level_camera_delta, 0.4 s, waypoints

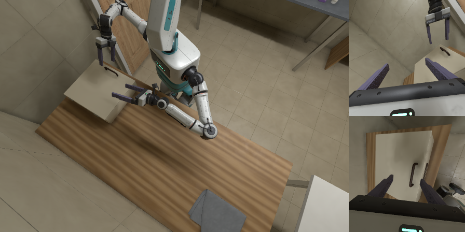R -483 898 724, -26 87 -43, 45 50 74, 94. L -319 798 442, -95 0 32, 25 61 75, 128. Base. Camera 1119, -1 94 33, 100 1 0

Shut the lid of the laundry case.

R497430495500500500534 L500500500
